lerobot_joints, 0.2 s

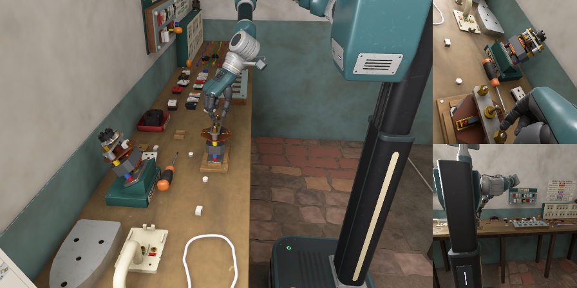R joints 104 34 -127 128 -142 44 -101, 430 8 935, 1 -1 -100, 77 64 0, 11, tips 15 28 124, 15 64 125, 7 44 74, -9 40 66, -21 39 60. Torso joints 734. Base. Camera 347 924 1375, 8 -86 -51, -100 -10 0
{"j1.pos": 104.2, "j2.pos": 34.2, "j3.pos": -127.2, "j4.pos": 127.6, "j5.pos": -142.0, "j6.pos": 44.3, "j7.pos": -100.7, "grip.pos": 11, "thumb_x.pos": 15.1, "thumb_y.pos": 28.3, "thumb_z.pos": 124.3, "index_x.pos": 15.4, "index_y.pos": 64.5, "index_z.pos": 125.2, "middle_x.pos": 6.7, "middle_y.pos": 43.9, "middle_z.pos": 73.7, "ring_x.pos": -9.4, "ring_y.pos": 40.1, "ring_z.pos": 66.3, "little_x.pos": -20.9, "little_y.pos": 38.8, "little_z.pos": 59.6, "t1.pos": 733.7, "forward.pos": 0.0, "left.pos": 0.0, "turn_left.pos": 0.0}

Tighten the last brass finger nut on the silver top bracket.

{"j1.pos": 111.7, "j2.pos": 32.0, "j3.pos": -136.6, "j4.pos": 122.4, "j5.pos": -133.3, "j6.pos": 21.3, "j7.pos": -122.2, "grip.pos": 3, "thumb_x.pos": 15.1, "thumb_y.pos": 33.3, "thumb_z.pos": 124.3, "index_x.pos": 15.4, "index_y.pos": 60.5, "index_z.pos": 125.2, "middle_x.pos": 5.7, "middle_y.pos": 43.9, "middle_z.pos": 74.7, "ring_x.pos": -10.4, "ring_y.pos": 40.1, "ring_z.pos": 66.3, "little_x.pos": -20.9, "little_y.pos": 39.8, "little_z.pos": 59.6, "t1.pos": 733.9, "forward.pos": 0.0, "left.pos": 0.0, "turn_left.pos": 0.0}
